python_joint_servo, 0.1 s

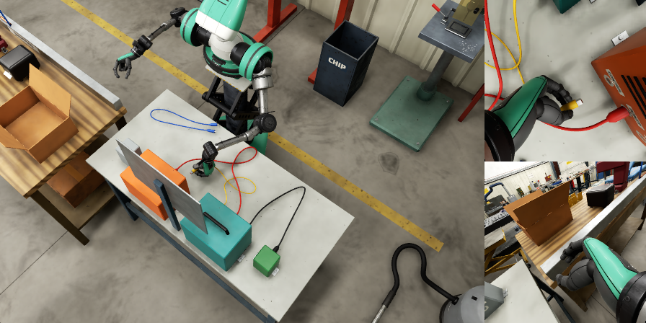R joints -38 49 43 137 32 -51 102, 443 -405 194, 71 41 -57, 50 -87 0, 32, tips 15 23 125, 24 70 125, 6 71 125, -10 40 66, -21 39 60. L joints 45 40 -31 83 57 -91 114, 571 243 55, 16 -73 -67, -6 -68 73, 14, tips 14 -30 125, 24 -59 126, 6 -60 126, -10 -40 63, -21 -40 57. Torso joints 289. Base. Camera 1189 1076 1936, -37 -32 -87, -63 77 -1
right.servo_j([-0.662, 0.857, 0.748, 2.390, 0.562, -0.885, 1.786])
right.gripper.move(0.032)
right.move_thumb(0.015, 0.023, 0.125)
right.move_index(0.024, 0.070, 0.125)
right.move_middle(0.006, 0.071, 0.125)
right.move_ring(-0.010, 0.040, 0.066)
right.move_little(-0.021, 0.039, 0.060)
left.servo_j([0.788, 0.691, -0.538, 1.451, 0.987, -1.596, 1.981])
left.gripper.move(0.014)
left.move_thumb(0.014, -0.030, 0.125)
left.move_index(0.024, -0.059, 0.126)
left.move_middle(0.006, -0.060, 0.126)
left.move_ring(-0.010, -0.040, 0.063)
left.move_little(-0.021, -0.040, 0.057)
torso.move(0.289)
base.move(0.000, 0.000, 0.000)

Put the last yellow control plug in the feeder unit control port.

right.servo_j([-0.662, 0.857, 0.747, 2.390, 0.561, -0.885, 1.786])
right.move_index(0.023, 0.070, 0.125)
right.move_middle(0.006, 0.071, 0.126)
right.move_little(-0.021, 0.039, 0.059)
left.servo_j([0.754, 0.699, -0.481, 1.431, 1.064, -1.592, 2.017])
left.gripper.move(0.000)
left.move_thumb(0.015, -0.036, 0.124)
left.move_index(0.024, -0.056, 0.125)
left.move_middle(0.006, -0.058, 0.125)
left.move_ring(-0.010, -0.041, 0.063)
